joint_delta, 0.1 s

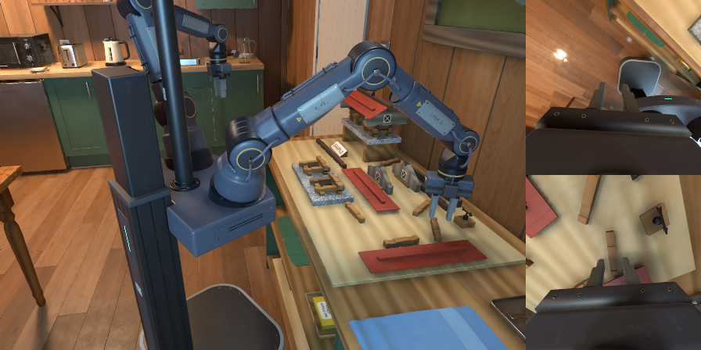R joints 28 44 -15 71 -7 53 -69, 478 -529 71, 0 0 -100, 57 -82 0, 32. L joints 20 -7 9 113 -20 71 -5, 316 327 284, 0 0 -100, 0 -100 0, 29. Torso joints 539. Base. Camera -418 -873 610, 55 71 -44, 78 -62 -1

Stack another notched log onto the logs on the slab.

R501504500503500493500500 B500500500
